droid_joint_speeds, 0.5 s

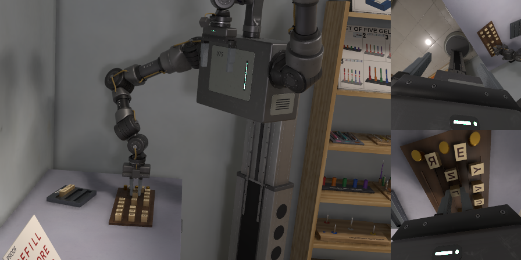R joints 48 56 -110 111 -41 -39 -102, 265 -355 784, 0 0 -100, -80 60 0, 21. L joints 153 20 -100 131 -54 51 -147, 299 105 1378, 0 0 -100, 0 -100 0, 110. Torso joints 888. Camera 1383 1297 1562, -63 -74 -24, -77 63 8

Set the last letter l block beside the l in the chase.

[0.11, 0.07, 0.03, 0.17, -0.19, 0.00, 0.14, 1.00, 0.00, 0.00, 0.00, 0.00, 0.00, 0.00, 0.00, 0.00, 0.000]
